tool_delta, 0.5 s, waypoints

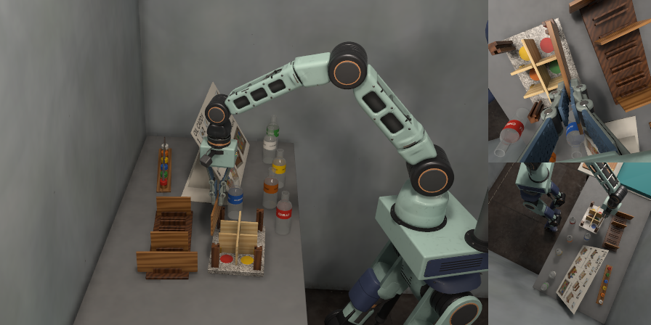R -41 928 1350, 0 100 -1, -99 0 13, 5. Base. Camera 1110, 2 51 86, 100 -4 0

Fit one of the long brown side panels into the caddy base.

R501495511500500491495
